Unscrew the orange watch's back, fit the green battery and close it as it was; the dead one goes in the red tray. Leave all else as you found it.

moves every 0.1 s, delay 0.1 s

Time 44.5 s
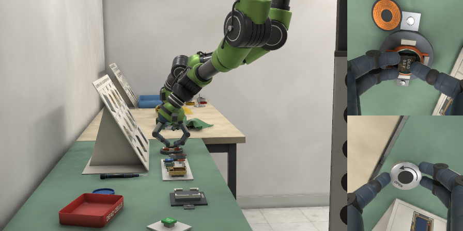C508 R495573678501600499563498423038t500471645i512527646m488527647e585490643 L496583628500600500400500495012t500515629i512485630m488486631e549487561

L501497499
L501494499
L501489499
L501486499
L501487499
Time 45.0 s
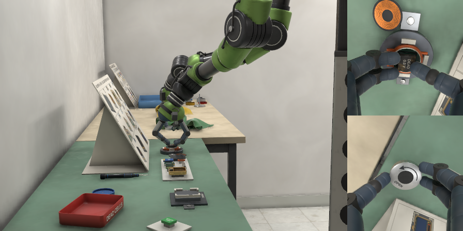C508 R495573678501600499563498423038t500471645i512527646m488527647e585490643 L496582628500600500400500495012t500515629i512486630m488486631e550487560

L500490499
L500494499
hold
hold
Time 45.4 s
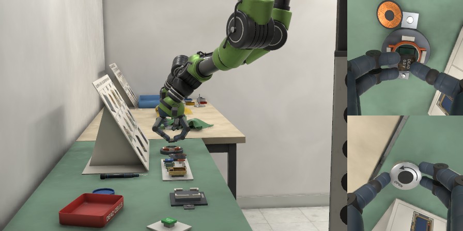C508 R495573678501600499563498423038t500471645i512527646m488527647e585490643 L496578628500600500400500495012t500515629i512486630m488486631e550488558

hold
L502496495500498500500
L503492488500497500500
L506488477500494500500
L508486465500492500500
